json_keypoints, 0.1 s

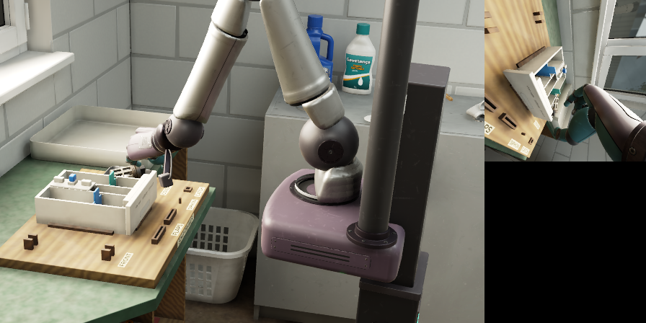R 487 -86 179, 12 -73 -67, 99 16 0, 32, tips 14 14 124, 15 78 125, 6 44 72, -10 41 63, -21 40 56. Base. Camera -169 1258 819, 28 -88 -39, -95 -32 4
{"arm": {"points": [472.4, 1.5, 259.8, 461.6, -90.4, 179.2, 512.5, -81.9, 179.3], "thumb": [14.2, 14.5, 124.3], "index": [15.1, 78.2, 125.2], "middle": [5.9, 44.1, 71.5], "ring": [-10.1, 40.9, 62.6], "little": [-21.5, 39.9, 55.6]}, "base": [0.0, 0.0, 0.000]}

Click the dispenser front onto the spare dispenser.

{"arm": {"points": [445.7, 6.2, 273.3, 434.5, -85.9, 192.9, 485.1, -77.6, 192.8], "thumb": [14.5, 14.7, 124.4], "index": [15.3, 79.1, 125.2], "middle": [6.0, 43.6, 73.4], "ring": [-10.0, 40.8, 64.5], "little": [-21.5, 39.7, 57.0]}, "base": [-0.1, 0.0, 0.000]}
